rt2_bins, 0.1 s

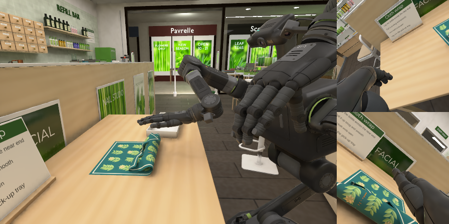R 555 -44 70, 46 -11 -88, 86 -21 47, 29, tips 56 104 74, 27 143 97, 4 153 102, -18 145 97, -40 122 85. L 428 340 239, 0 0 -100, -100 0 0, 96, tips 15 12 123, 21 -106 124, 4 -106 125, -13 -107 122, -28 -104 102. Base. Camera 649 594 350, -18 -95 -26, -98 19 -1

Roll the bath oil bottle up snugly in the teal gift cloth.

0 124 130 113 128 128 128 175 128 128 128 128 128 128 128 127 128 128 128 128 128 128 128 128 128 128 128 128 128 0 128 128 128 128 128 128 128 128 128 128 128 128 128 128 128 128 128 128
